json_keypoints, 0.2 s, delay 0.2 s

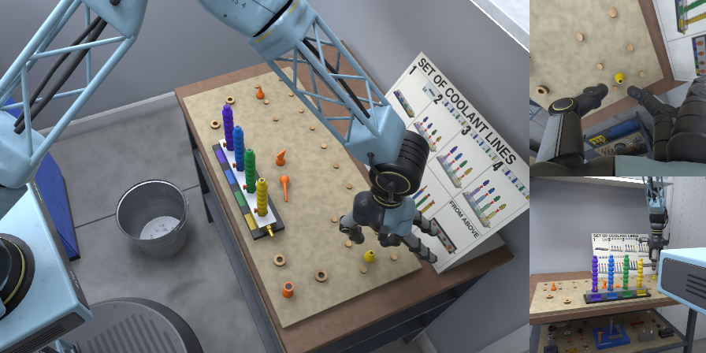R 716 -228 104, 4 -3 -100, 73 -68 5, 32, tips 0 -29 176, 30 122 159, 0 27 178, -30 118 163. Base. Camera 298 -450 957, 30 47 -83, 84 -54 0
{"arm": {"points": [710.9, -224.8, 223.8, 697.2, -210.5, 102.6, 735.2, -245.8, 105.3], "thumb": [0.0, -28.6, 176.3], "index": [30.3, 122.4, 159.1], "middle": [0.0, 26.6, 178.2], "ring": [-30.3, 118.2, 162.7]}, "base": [0.0, 0.0, 0.000]}

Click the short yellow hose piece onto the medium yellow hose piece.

{"arm": {"points": [714.3, -232.5, 189.8, 701.6, -218.3, 68.5, 739.7, -253.6, 71.5], "thumb": [0.0, -28.7, 176.2], "index": [30.3, 124.9, 156.7], "middle": [0.0, 26.6, 178.4], "ring": [-30.3, 125.4, 155.5]}, "base": [0.0, 0.1, 0.000]}
